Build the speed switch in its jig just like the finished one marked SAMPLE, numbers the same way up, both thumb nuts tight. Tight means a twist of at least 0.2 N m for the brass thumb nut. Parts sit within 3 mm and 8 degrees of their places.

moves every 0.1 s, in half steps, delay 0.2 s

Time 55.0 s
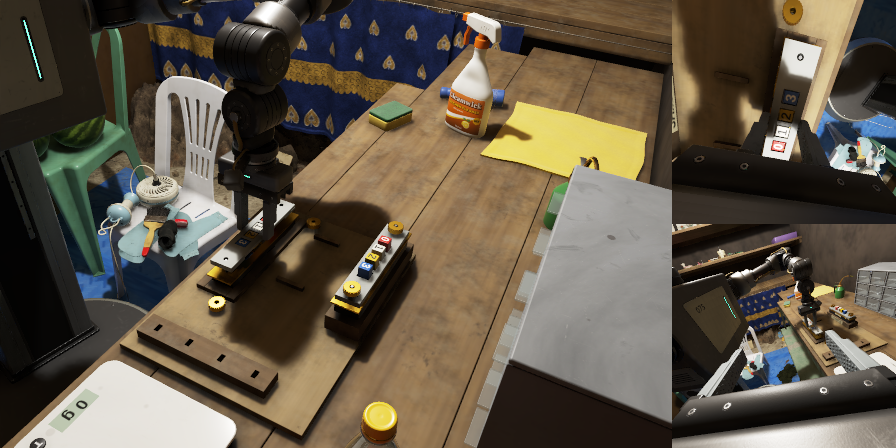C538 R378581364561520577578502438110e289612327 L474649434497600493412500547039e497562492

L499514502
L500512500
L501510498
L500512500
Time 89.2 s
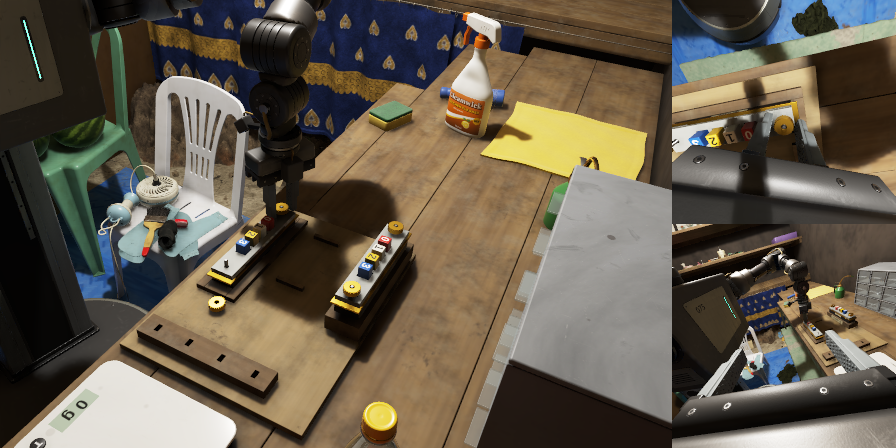C538 R378581364561520577578502438110e289612327 L483652452500600500580500560026e498560506

L500502500500614500500
L500502500501616498500
L500502500500618500500
L500502500500618500500e497488497
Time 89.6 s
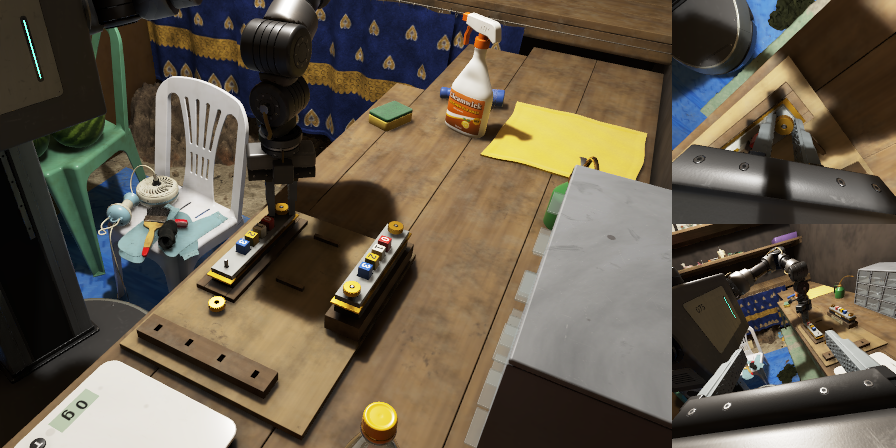C538 R378581364561520577578502438110e289612327 L483652452500600500600500497024e498558506

L500502500500618500500
L500502500499618497500
L500502500498618499500
L500502500500618500500e497486497
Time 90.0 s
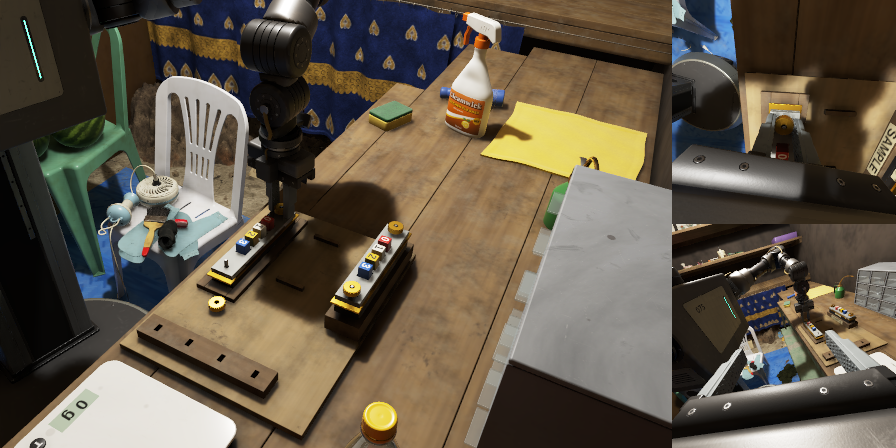C538 R378581364561520577578502438110e289612327 L483652452500600500566500425024e498557505

L500502500500618500500
L500502500499618497500
L500502500498618499500
L500502500500618500500e498488499
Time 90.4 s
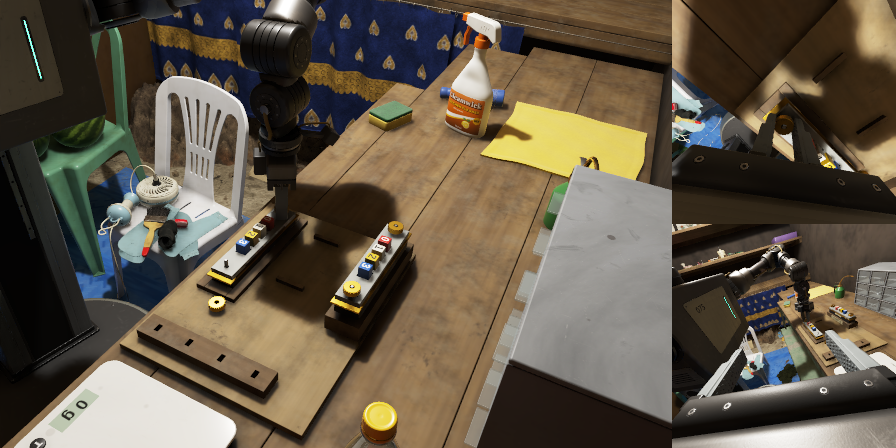C538 R378581364561520577578502438110e289612327 L483652452500600500489500401024e497555505

L500502500500618500500
L500502500500618500500
L500502500500618500500
L500502500500618500500e497488497
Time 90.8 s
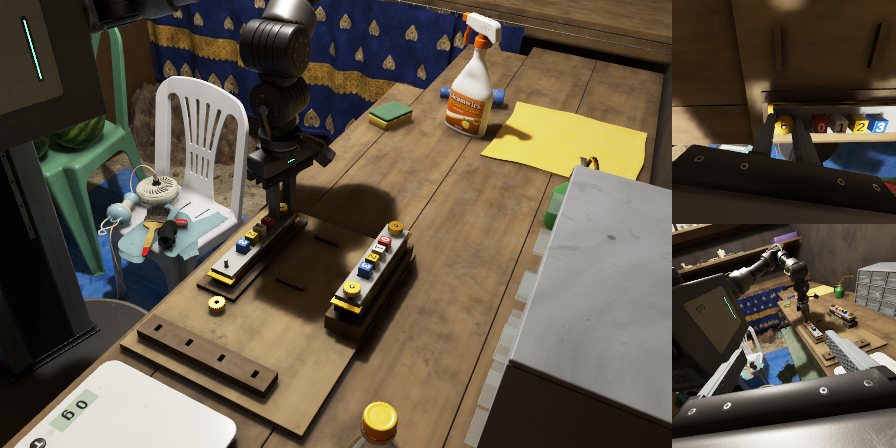C538 R378581364561520577578502438110e289612327 L483652452500600500419500441024e497554504

L500502500500618500500
L500502500500618500500e503510503
L500502500500616500500
L499502502498614499500
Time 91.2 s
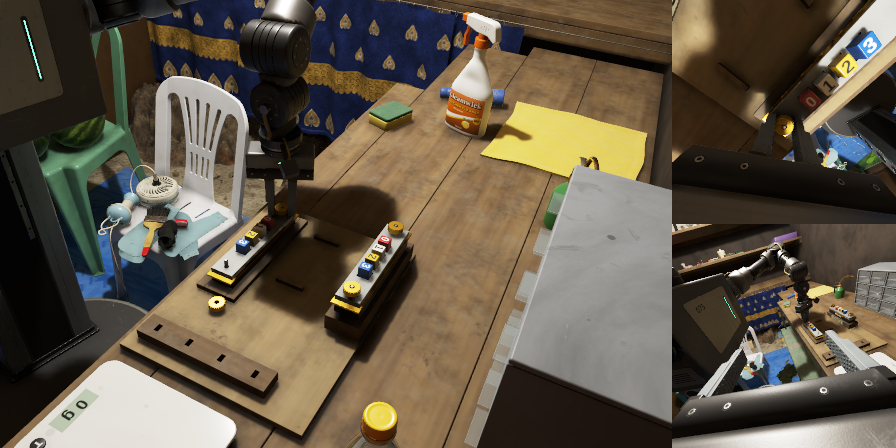C538 R378581364561520577578502438110e289612327 L483652452500600500402500519024e497554504

L500502500500472500500e500498500
L500502500
hold
hold
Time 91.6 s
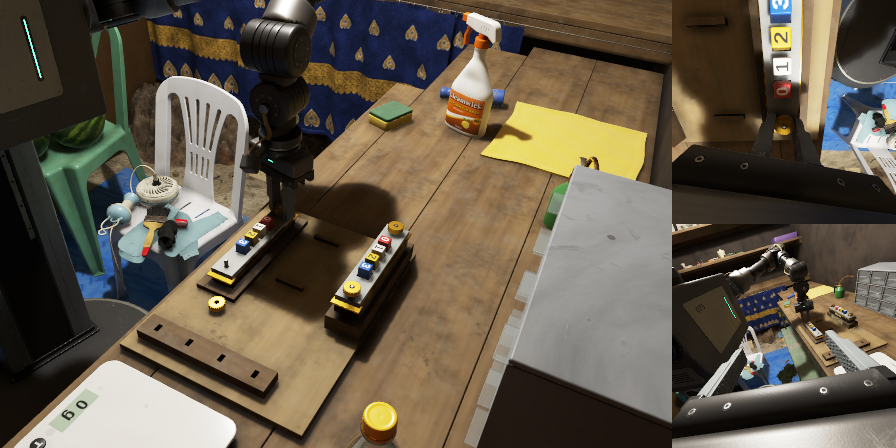C538 R378581364561520577578502438110e289612327 L483652452500600500411500546024e497554504

hold
L501502498500514500500
L501500498500530500500
L498500499500538500500
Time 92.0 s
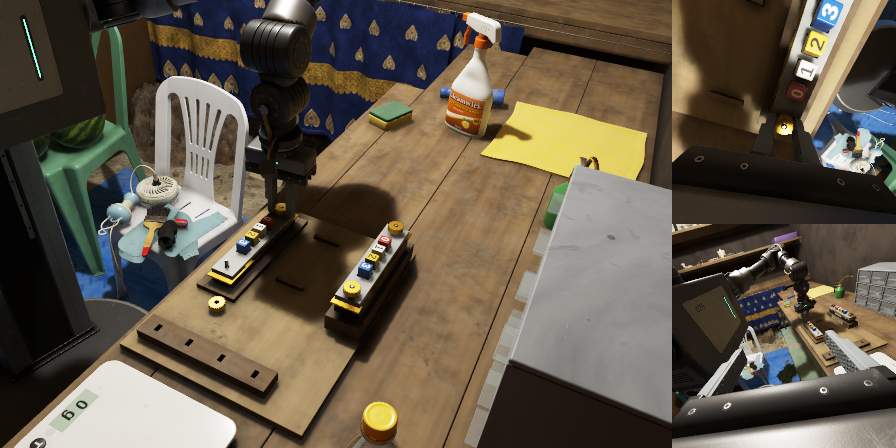C538 R378581364561520577578502438110e289612327 L483652452500600500407500538023e497554504

L498500499500538500500
L498500499500538500500
L500500500500538500500
L500500500500530500500
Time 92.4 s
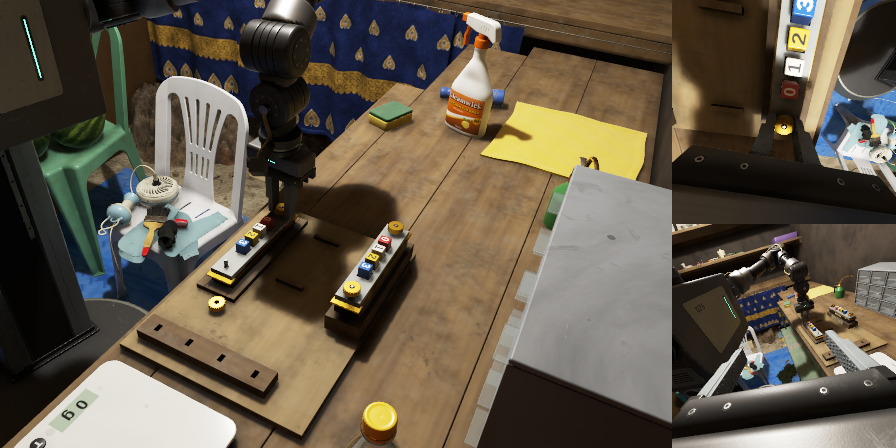C538 R378581364561520577578502438110e289612327 L483652452500600500420500559023e497554504

L500500500500520500500
L500500500500514500500
L500500500500514500500
L500500500500514500500
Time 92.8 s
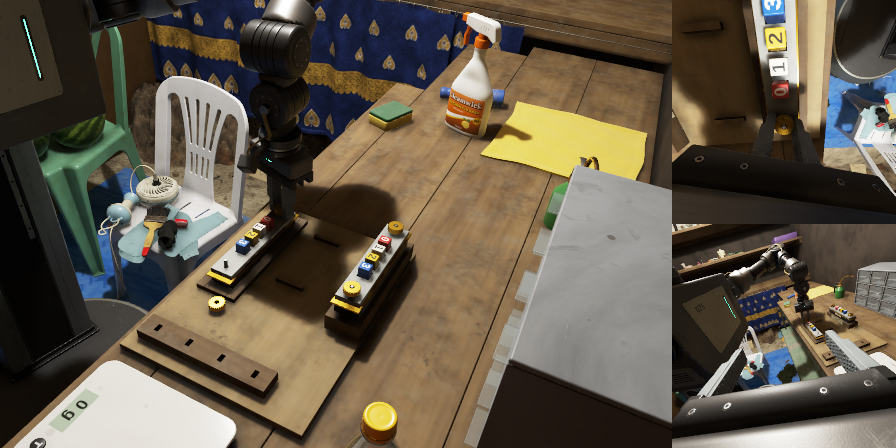C538 R378581364561520577578502438110e289612327 L483652452500600500431500573024e497554504

L500500500500514500500e496488498
L500502500500498500500e500498500
hold
hold
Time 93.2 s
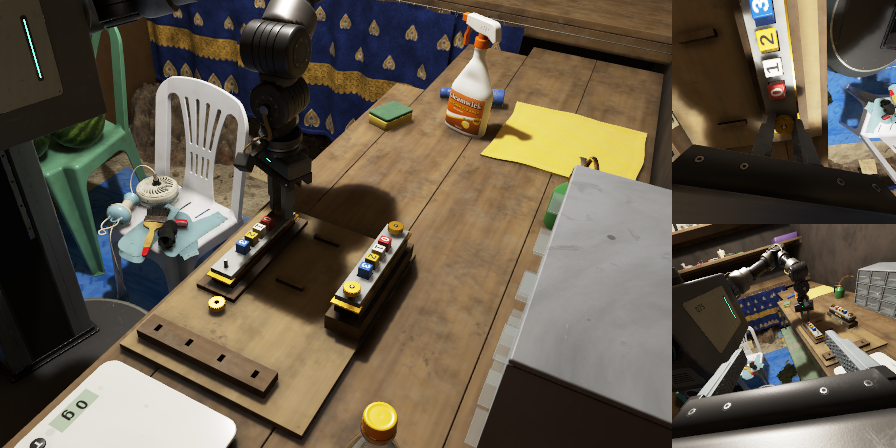C538 R378581364561520577578502438110e289612327 L483652452500600500437500578024e497554504

hold
hold
L500502500500500500514
hold
hold
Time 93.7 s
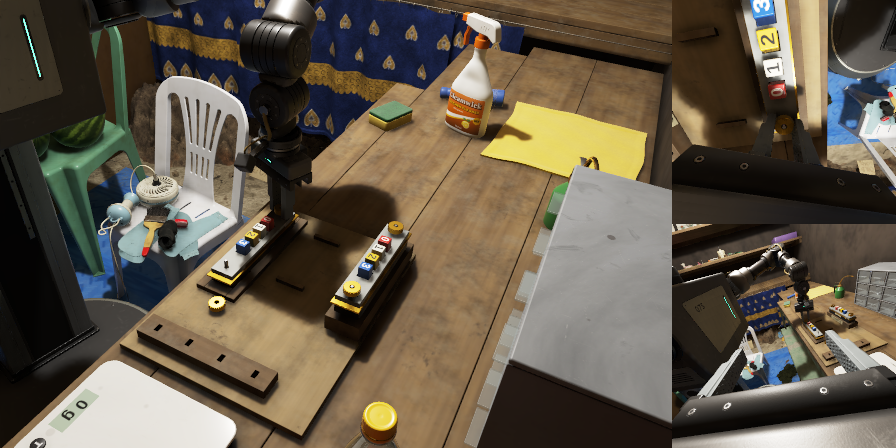C538 R378581364561520577578502438110e289612327 L483652452500600500435500576024e497554504

hold
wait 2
L500484500
L497466497
L489454474500494500500
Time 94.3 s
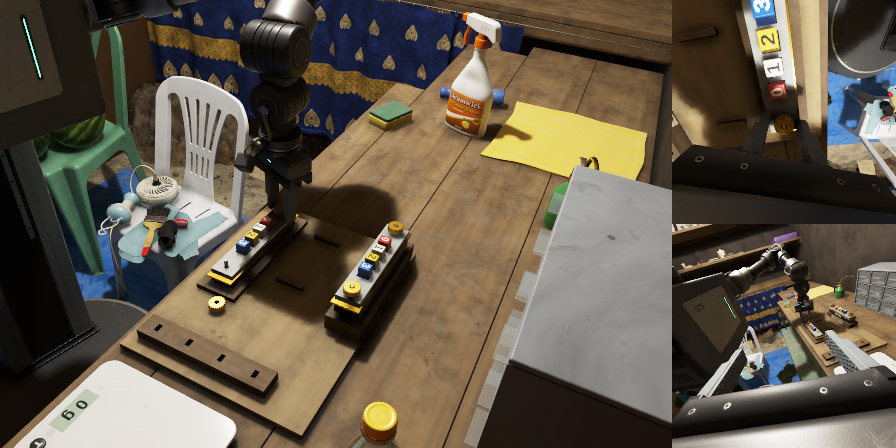C538 R378581364561520577578502438110e289612327 L483652452500600500435500576038e497554504

L478460450500484500503
L468470422500470500500
L463482407500458500500
L461492406500454500500
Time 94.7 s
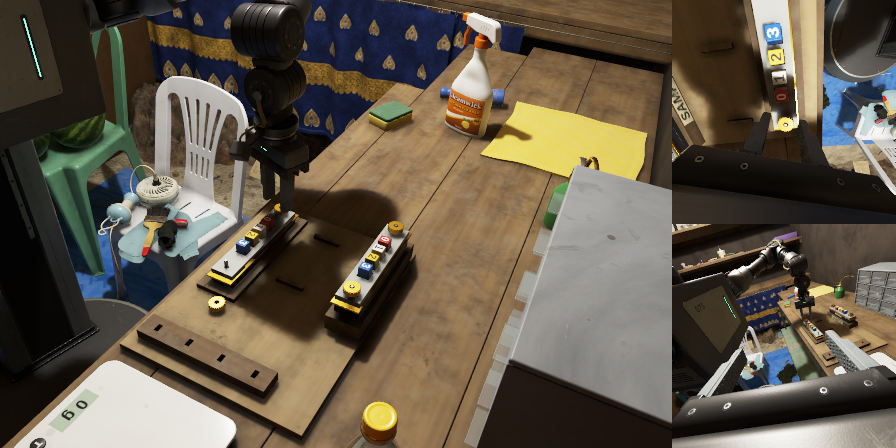C538 R378581364561520577578502438110e289612327 L480643445500600500430500571041e495548497

L466498419500456500500e476496417
L468502426500456500500e476500423
L470504427498456499500e474504427
L465508416498454499500
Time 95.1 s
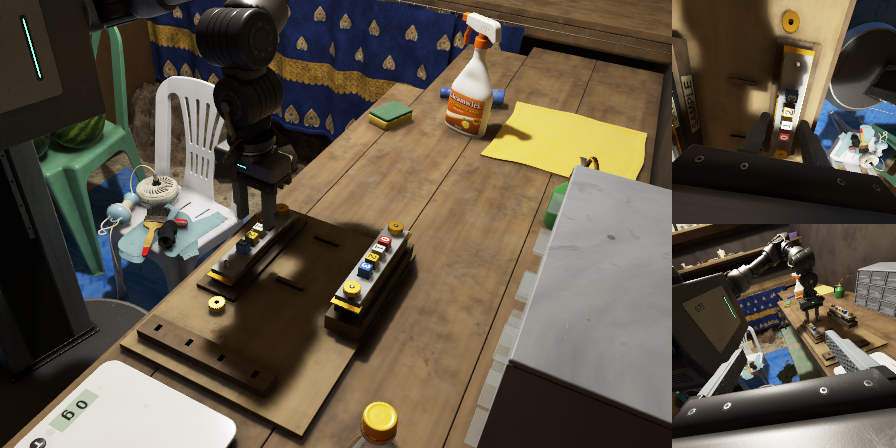C538 R378581364561520577578502438110e289612327 L473641427500600501411500545041e490548478

L463514407500454500500
L463526411500462500500
L470534427498474499500
L481536457498486499500
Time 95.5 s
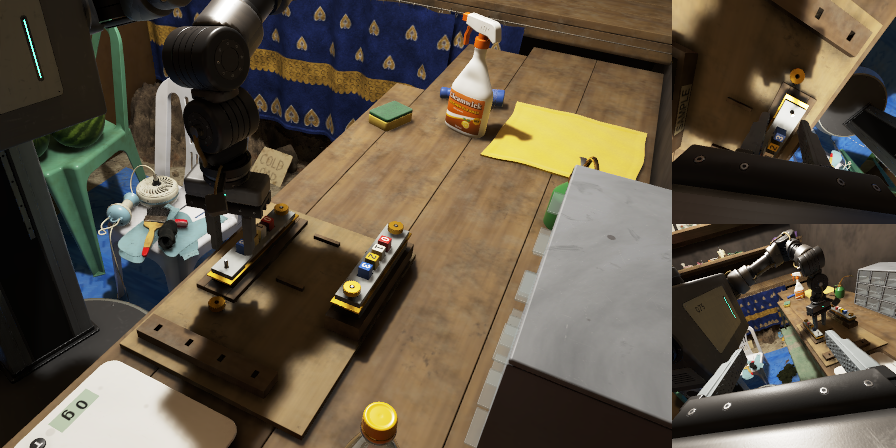C538 R378581364561520577578502438110e289612327 L466643410500600501401500515041e483551461

L494528482
L501518498
L500510500
hold
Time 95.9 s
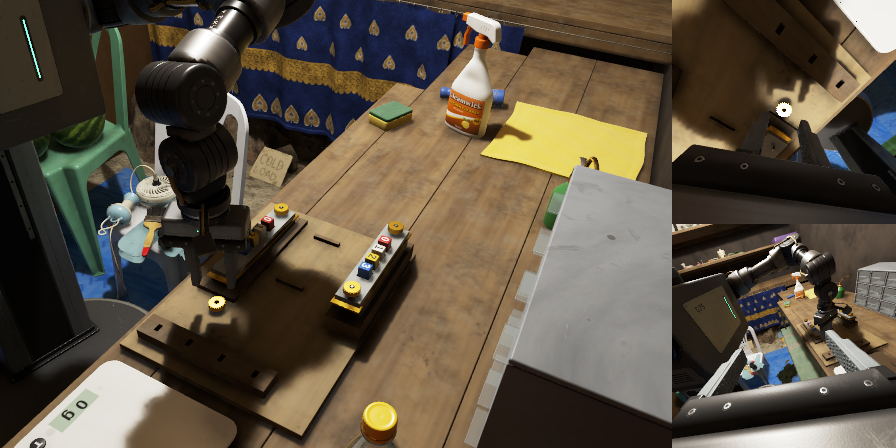C538 R378581364561520577578502438110e289612327 L462649402500600500400500506041e481556455

hold
hold
hold
hold
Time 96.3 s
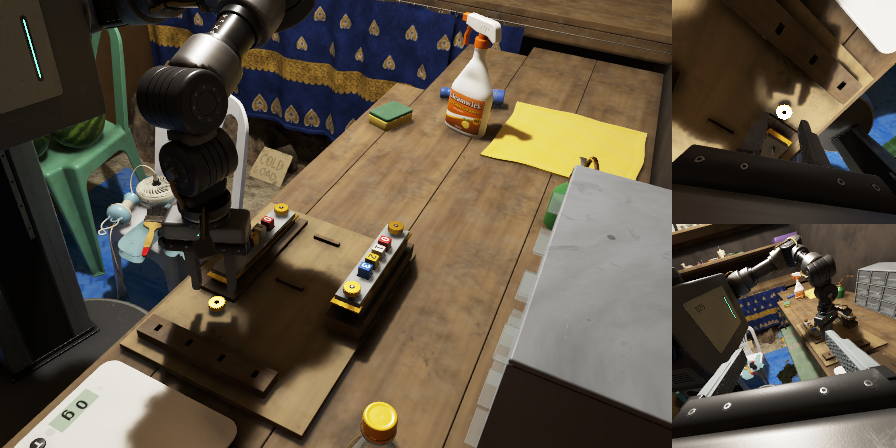C538 R378581364561520577578502438110e289612327 L462649402500600500400500506041e481556455

L500518500
L500534500
L500538500
L503526499
L500514500
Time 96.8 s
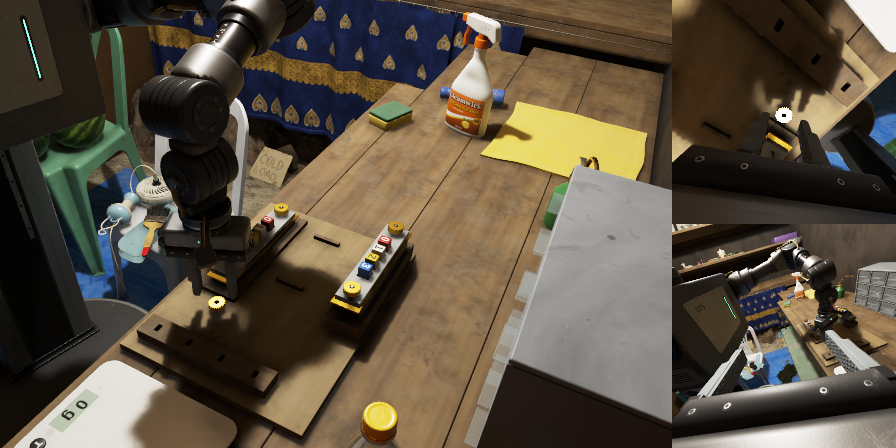C538 R378581364561520577578502438110e289612327 L462654402500600500400500506041e481560454

L500506500
hold
hold
L500510500
L498518499
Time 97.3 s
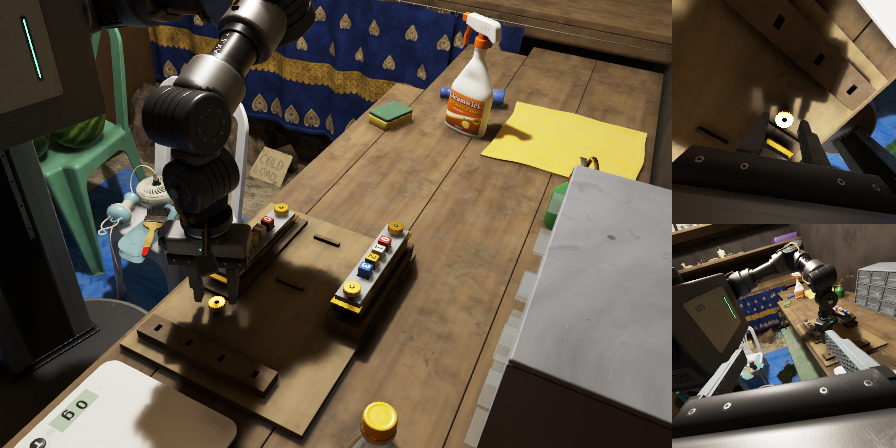C538 R378581364561520577578502438110e289612327 L462656402500600500400500506041e481561454

L498522499
L498520499
L500514500
hold
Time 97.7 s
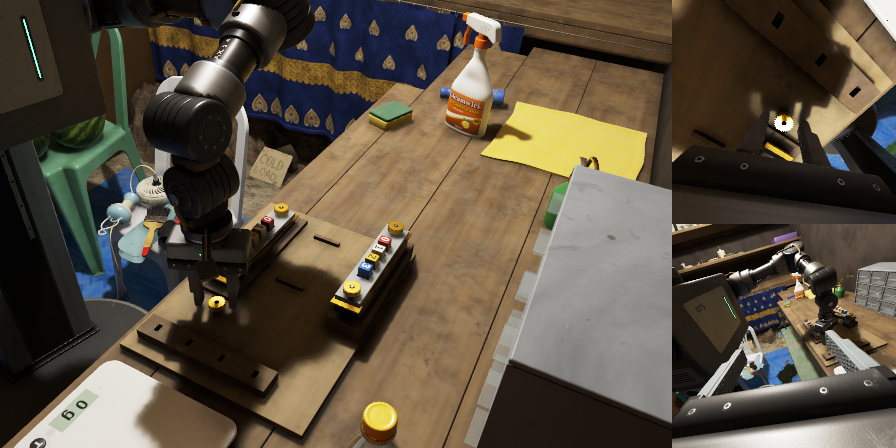C538 R378581364561520577578502438110e289612327 L462659401500600500400500506041e481564453

L499502502
L499502502499500502460
hold
hold
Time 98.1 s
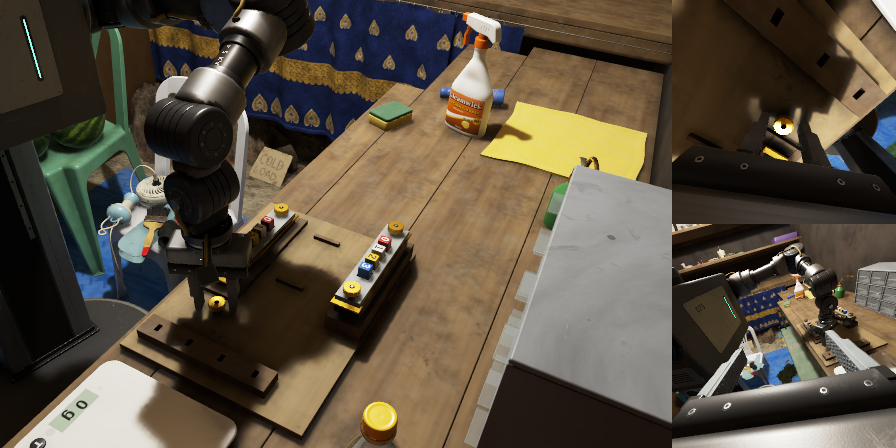C538 R378581364561520577578502438110e289612327 L462660402500600500400500506041e481564453

hold
hold
hold
hold
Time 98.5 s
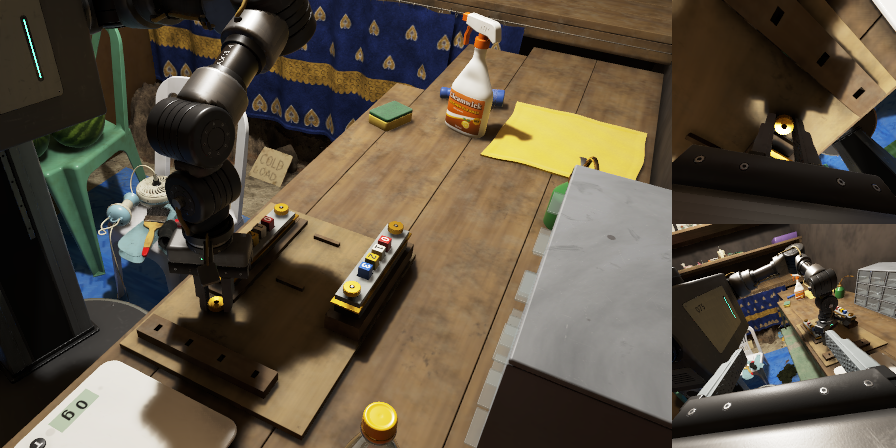C538 R378581364561520577578502438110e289612327 L462660402499600500400499506024e481564453

hold
L500482500500494500500
L499460502500480500500
L500444506500450500500e501462513
L502446512502422501500e504466517
L503456514502402501500e502464516
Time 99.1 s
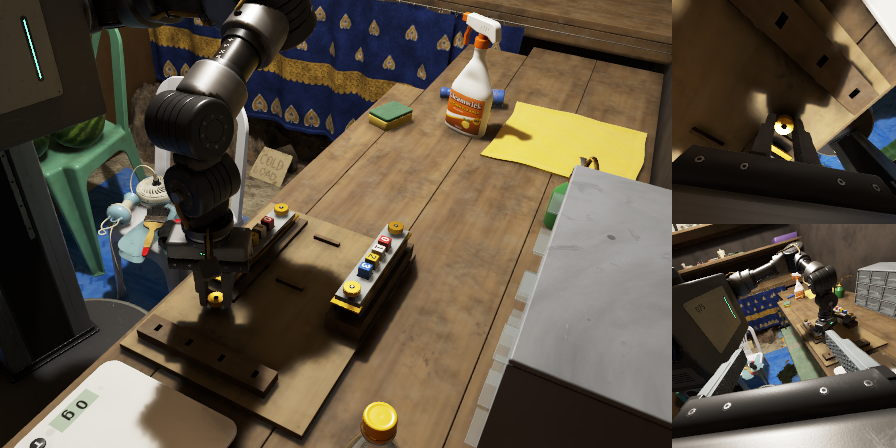C538 R378581363561520577578502438110e289612327 L462655402499600500400499497024e482560455

L503472514502398501500e506476518
L503484514500396500500e503478514
L503492514500396500500e504486512
L503494514502396501500e506496511
